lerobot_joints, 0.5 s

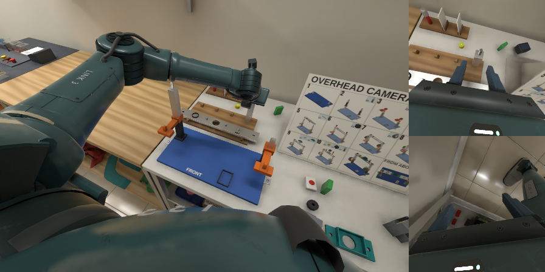R joints 18 38 -109 55 -158 15 -137, 137 -354 429, 0 -1 -100, -66 75 -1, 110. L joints 90 25 -106 85 -134 59 80, 648 103 942, 70 1 -71, 1 -100 -1, 46. Torso joints 402. Base. Head 26 49. Camera 100 34 1327, 60 29 -75, 44 -90 0
{"right_j1.pos": 17.8, "right_j2.pos": 38.5, "right_j3.pos": -108.9, "right_j4.pos": 54.8, "right_j5.pos": -158.4, "right_j6.pos": 15.0, "right_j7.pos": -137.2, "right_grip.pos": 100, "left_j1.pos": 89.8, "left_j2.pos": 24.6, "left_j3.pos": -105.6, "left_j4.pos": 84.7, "left_j5.pos": -134.5, "left_j6.pos": 58.5, "left_j7.pos": 79.6, "left_grip.pos": 41, "t1.pos": 401.9, "forward.pos": 0.0, "left.pos": 0.0, "turn_left.pos": 0.0, "pan.pos": 25.8, "tilt.pos": 48.6}

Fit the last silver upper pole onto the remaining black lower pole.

{"right_j1.pos": 17.8, "right_j2.pos": 38.5, "right_j3.pos": -108.9, "right_j4.pos": 54.8, "right_j5.pos": -158.4, "right_j6.pos": 15.0, "right_j7.pos": -137.2, "right_grip.pos": 100, "left_j1.pos": 87.6, "left_j2.pos": 22.8, "left_j3.pos": -105.6, "left_j4.pos": 79.6, "left_j5.pos": -135.4, "left_j6.pos": 55.5, "left_j7.pos": 78.6, "left_grip.pos": 41, "t1.pos": 401.9, "forward.pos": 0.0, "left.pos": 0.0, "turn_left.pos": 0.0, "pan.pos": 25.8, "tilt.pos": 48.6}
